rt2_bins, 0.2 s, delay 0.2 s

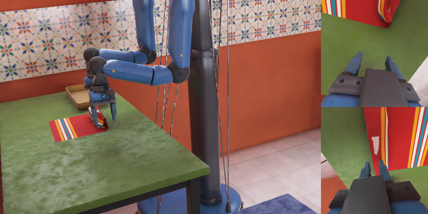R 373 -130 82, 1 -1 -100, 100 -3 1, 27. L 410 133 83, 0 -1 -100, -100 0 0, 68. Base. Camera 731 1545 607, -35 -88 -32, -91 40 -8

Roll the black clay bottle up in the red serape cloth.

0 125 134 120 127 128 126 183 128 130 128 128 128 128 59 128 128 128
